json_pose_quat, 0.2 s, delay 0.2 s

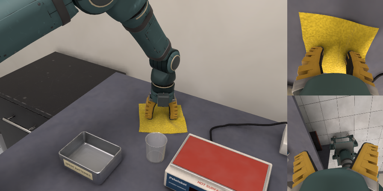R 529 76 263, 0 0 -100, 0 -100 0, 87. L 248 723 14, 0 0 -100, 87 49 0, 50. Camera 530 104 537, -41 73 -56, 87 50 2
{"right": {"position": [0.529, 0.076, 0.263], "rotation": [0.000, -1.000, 0.000, 0.000], "gripper": 0.087}, "left": {"position": [0.248, 0.723, 0.014], "rotation": [0.000, 0.504, 0.863, 0.000], "gripper": 0.050}}

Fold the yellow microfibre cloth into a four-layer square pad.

{"right": {"position": [0.529, 0.076, 0.262]}, "left": {"position": [0.248, 0.722, 0.012], "rotation": [0.000, 0.505, 0.863, -0.001], "gripper": 0.059}}
